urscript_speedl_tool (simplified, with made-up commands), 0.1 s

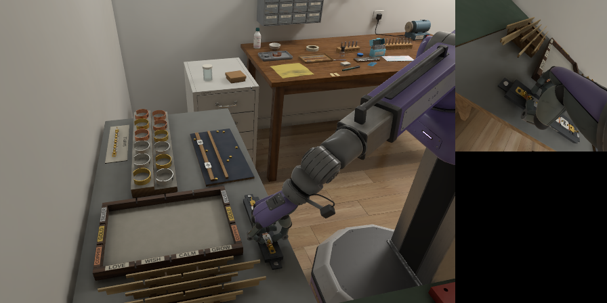R 91 641 554, 0 100 0, -98 0 -21, 2, tips 17 32 104, 18 65 105, 7 33 80, -9 30 75, -18 31 66. Base. Camera 652, -1 56 83, 100 1 0

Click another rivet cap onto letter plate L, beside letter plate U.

speedl(in_tool([0.001, -0.003, -0.025, 0.00, 0.00, 0.00]), a=5)
rq_move(249)
set_thumb([0.000, 0.000, 0.000])
set_index([0.000, 0.000, 0.000])
set_middle([0.000, 0.000, 0.000])
set_ring([0.002, 0.005, 0.020])
set_little([0.000, 0.008, 0.014])
set_base([0.000, 0.000, 0.00])
